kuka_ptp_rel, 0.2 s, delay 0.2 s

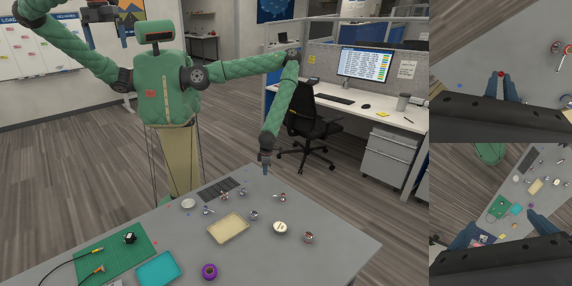R joints 140 22 -102 90 -45 98 -114, 642 35 805, 0 0 -100, 0 100 0, 110. L joints 27 103 -69 124 75 -49 -61, 393 633 79, 0 0 -100, 100 0 0, 13. Torso joints 784. Camera 1520 507 902, -87 -11 -49, -10 99 -6

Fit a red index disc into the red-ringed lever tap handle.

L: PTP_REL {A1 0.95, A2 -3.42, A3 2.78, A4 -5.38, A5 2.23, A6 -3.58, A7 -3.70}
L: GRIP(11.2)
